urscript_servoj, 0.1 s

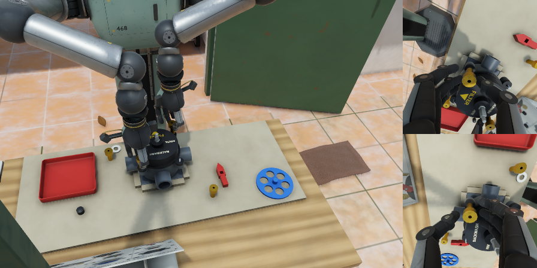R joints 111 15 -113 91 -72 20 -25, 552 -65 154, -1 0 -100, -99 -17 1, 37, tips 0 -29 145, 23 26 147, 0 26 147, -23 26 146. L joints 118 19 -113 118 -66 17 28, 433 55 161, 0 0 -100, 94 35 0, 22, tips 0 20 145, 23 -29 146, 0 -20 147, -23 -29 146. Torso joints 729. Base. Camera 1189 -75 930, -65 20 -73, 25 97 4
servoj([1.9341, 0.2640, -1.9800, 1.5815, -1.2586, 0.3510, -0.4416]) # right
rq_move(180) # right
set_thumb([0.000, -0.029, 0.145]) # right
set_index([0.023, 0.026, 0.147]) # right
set_middle([0.000, 0.026, 0.147]) # right
set_ring([-0.023, 0.026, 0.146]) # right
servoj([2.0549, 0.3245, -1.9711, 2.0574, -1.1563, 0.2914, 0.4846]) # left
rq_move(211) # left
set_thumb([0.000, 0.020, 0.145]) # left
set_index([0.023, -0.029, 0.146]) # left
set_middle([0.000, -0.020, 0.147]) # left
set_ring([-0.023, -0.029, 0.146]) # left
set_torso([0.729])
set_base([0.000, 0.000, 0.0000])

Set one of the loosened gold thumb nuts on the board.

servoj([1.9279, 0.2636, -1.9670, 1.5784, -1.2742, 0.3435, 0.0699]) # right
rq_move(179) # right
set_index([0.023, 0.026, 0.146]) # right
set_middle([0.000, 0.027, 0.147]) # right
servoj([2.0758, 0.3207, -1.9854, 2.0593, -1.1393, 0.3069, 0.6365]) # left
rq_move(241) # left
set_thumb([0.000, 0.009, 0.141]) # left
set_middle([0.000, -0.004, 0.141]) # left
set_base([0.000, 0.000, 0.0001])
